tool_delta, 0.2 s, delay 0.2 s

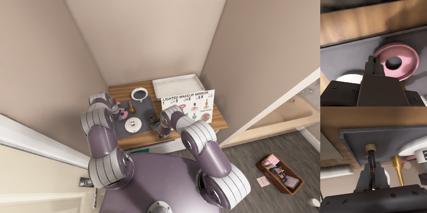R -57 864 475, -41 57 71, -87 -1 -50, 13. L -347 891 506, 0 100 1, 10 -1 99, 4. Base. Camera 930, 0 82 58, 100 0 0

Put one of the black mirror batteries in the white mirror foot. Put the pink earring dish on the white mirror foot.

R479514486496488468487 L481460446500500549496 B500500500
